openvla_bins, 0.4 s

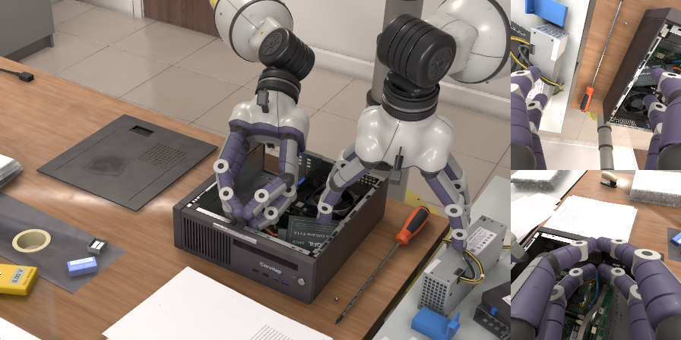R -13 77 1400, -22 89 -39, -97 -15 20, 0, tips 29 -8 236, 29 12 236, -29 15 236, -29 -12 236. L 238 77 1351, 2 74 67, -96 -18 23, 202, tips 30 115 234, 29 -115 234, -29 -116 235, -29 115 235. Camera 930, 2 -84 -55

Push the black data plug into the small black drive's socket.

130 128 128 128 128 128 0 128 128 128 128 128 128 128 128 128 128 128 128 128 128 128 128 128 128 254 128 128 128 128 128 128 128 128 128 128 128 128
